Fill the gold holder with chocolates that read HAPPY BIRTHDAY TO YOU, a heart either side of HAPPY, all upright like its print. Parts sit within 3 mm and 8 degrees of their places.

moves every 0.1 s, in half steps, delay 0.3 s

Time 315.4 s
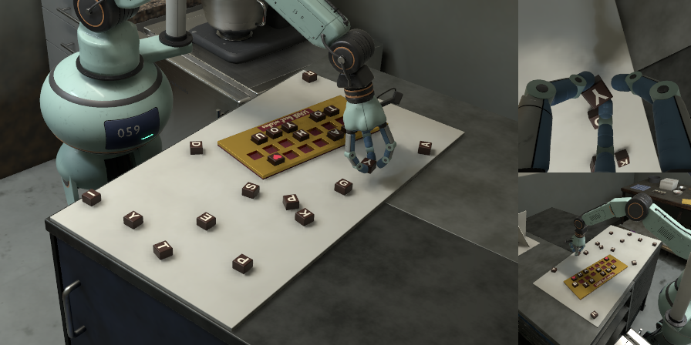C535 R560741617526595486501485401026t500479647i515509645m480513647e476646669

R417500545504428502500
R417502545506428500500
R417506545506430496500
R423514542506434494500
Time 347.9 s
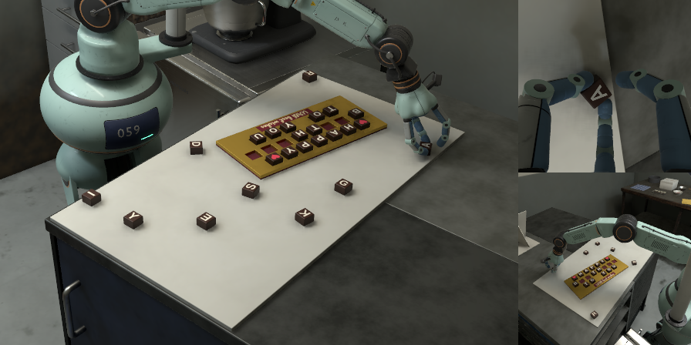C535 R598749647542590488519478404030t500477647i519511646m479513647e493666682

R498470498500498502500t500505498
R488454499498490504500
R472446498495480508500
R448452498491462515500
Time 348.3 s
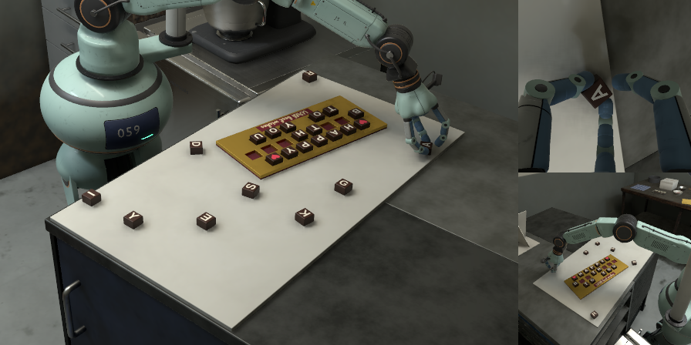C535 R598748647542590488519478404026t500478647i515509645m481513646e493665682

R428472498492446521500
R413488495492434525500m504493498
R407496495492428525500
R403500496494422525500
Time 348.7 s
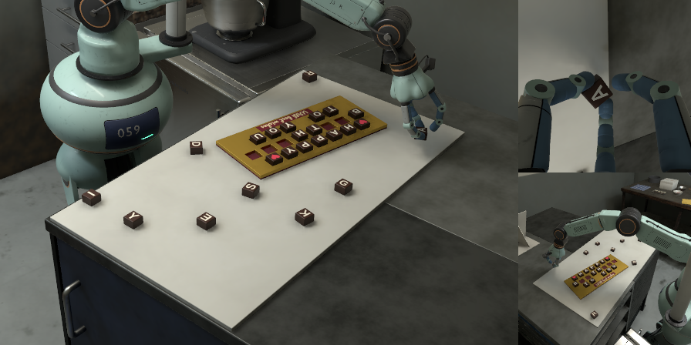C535 R591738647538592491535476410026t500479647i515509645m481513646e489656682

R403500496498422522500
R403502496502422520500
R403500496503422518500
R403500496507420515500
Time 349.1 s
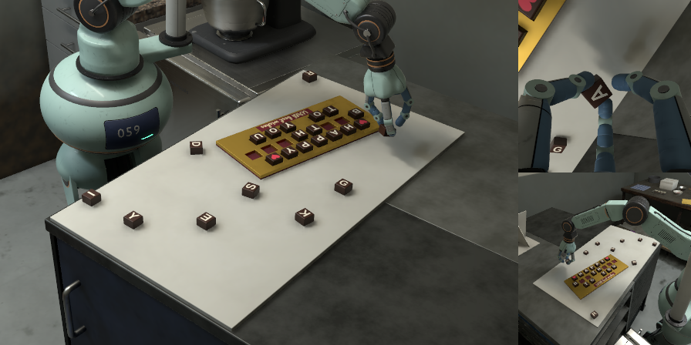C535 R571736646524597501579481442026t500478647i515509645m480513647e481646679

R403500496511422513500
R403502496515422513500
R401500496517420511500
R403500496519422507500
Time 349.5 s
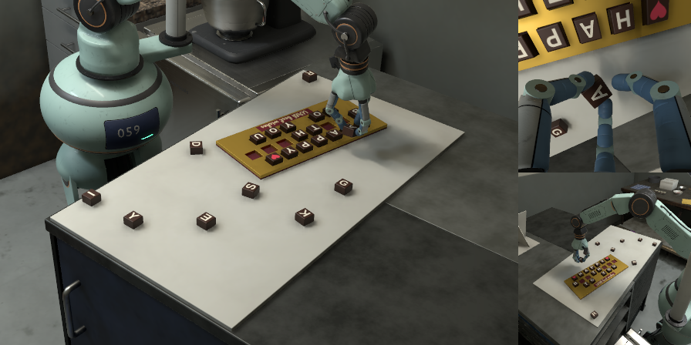C535 R550736645508599511600492495026t500478647i515509645m480513647e475639675

R403502496522422504500
R403508494526424504500
R411514495526430502500
R428522498524444500500
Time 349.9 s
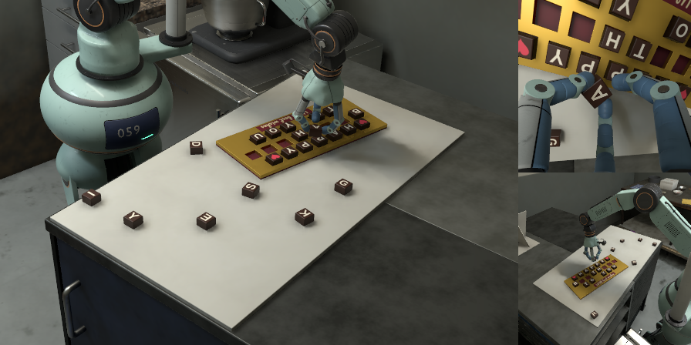C535 R529736645492597522586496550026t500478647i515509645m480513647e469635672

R446530498518460501500
R470528498512476501500
R488518499506488500500
R498508498
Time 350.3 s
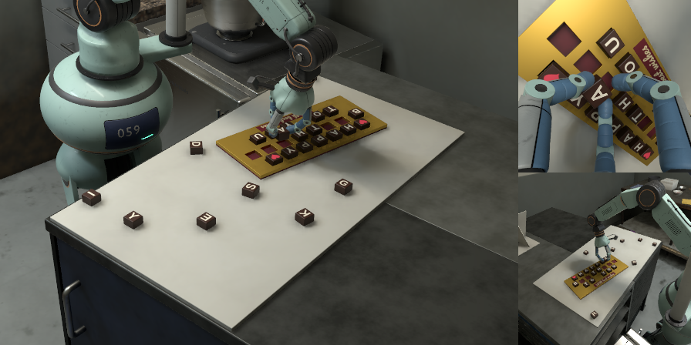C535 R510739644477592532551484584026t500478647i515509645m480513647e465635668

R500502500
hold
hold
R500504500498502500500
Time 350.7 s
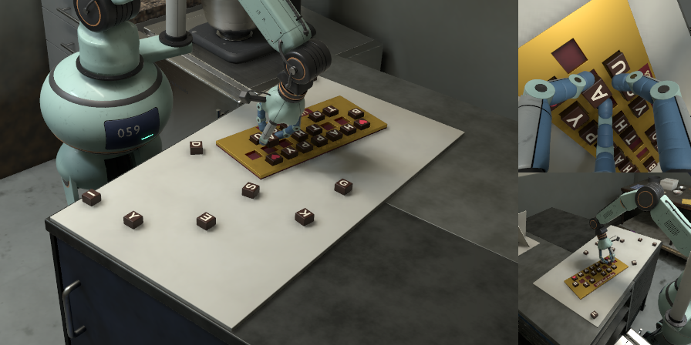C535 R505743644473590534541479589026t500478647i515509645m480513647e466637666

R498510502498504498500
R498514502
R500516500
R500516500
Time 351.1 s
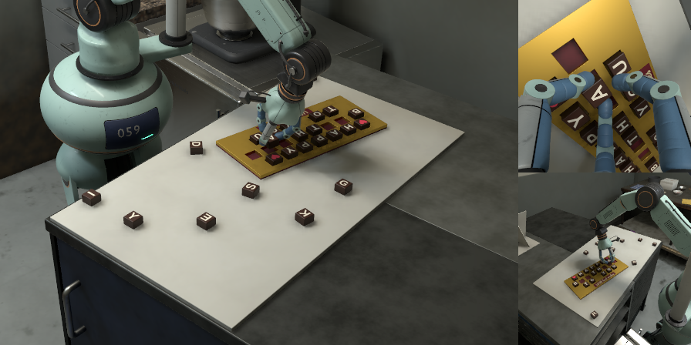C535 R505744644474590533542480588026t500478647i515509645m480513647e466637666

R500514500
hold
hold
hold
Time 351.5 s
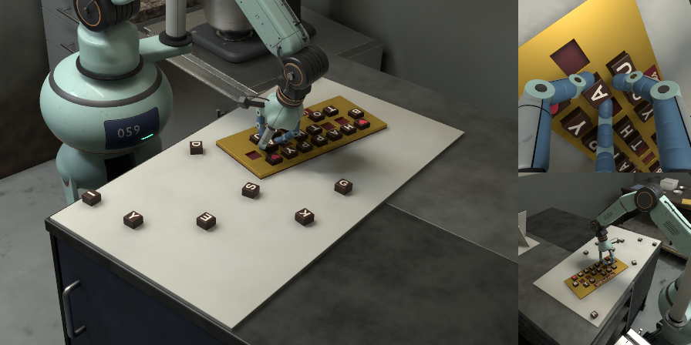C535 R505747644474591534543479588026t500478647i515509645m480513647e466638666

Rt500502500m502496499
Rt500501500m501500500
Rt500498500i502501500m498501500
Rt500496500i504502500m496502500
Rt500493500i507504501m495502500
Rt500493500i507504502m494501500
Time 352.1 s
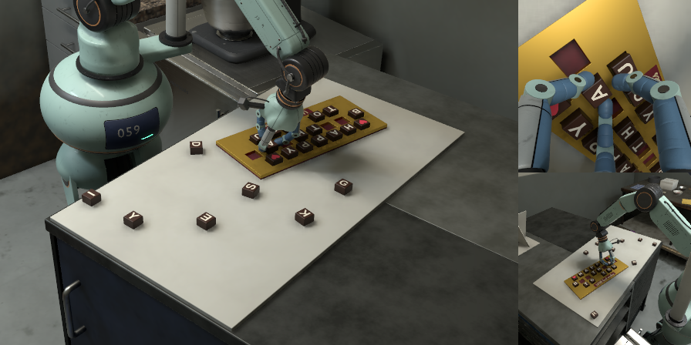C535 R505748644474591534543479588026t500478647i515509645m480513647e467638666

Rt500493500
Rt500494500i504502501m495500500
R500496500
R500482500m496500500
